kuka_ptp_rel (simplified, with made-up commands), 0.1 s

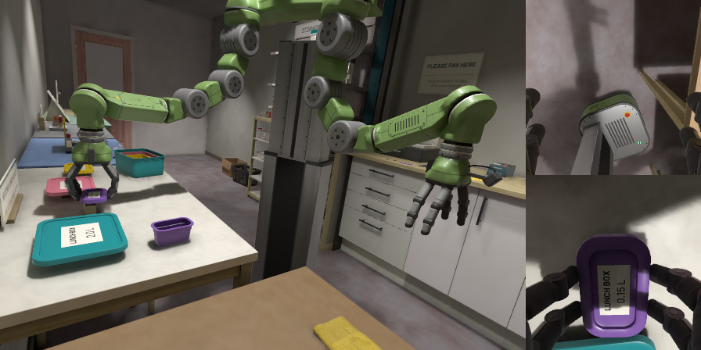R joints 6 19 31 44 142 114 -17, 595 -249 62, 1 0 -100, -89 45 0, 57, tips 19 -36 146, 18 38 146, -18 37 146, -18 -36 146. L joints 69 -12 45 83 111 158 -162, 216 551 136, 0 0 -100, 92 -40 0, 126, tips 18 74 147, 18 -74 147, -18 -74 147, -18 74 147. Torso joints 833. Base. Camera 956 564 357, -80 -55 -24, -58 81 10

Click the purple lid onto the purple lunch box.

R: PTP_REL {A1 -2.16, A2 -1.64, A3 0.82, A4 2.27, A5 -1.24, A6 2.17, A7 7.74}
R: GRIP(42.3)
L: PTP_REL {A1 -0.05, A2 -0.02, A3 0.02, A4 0.01, A5 -0.03, A6 0.02, A7 0.02}
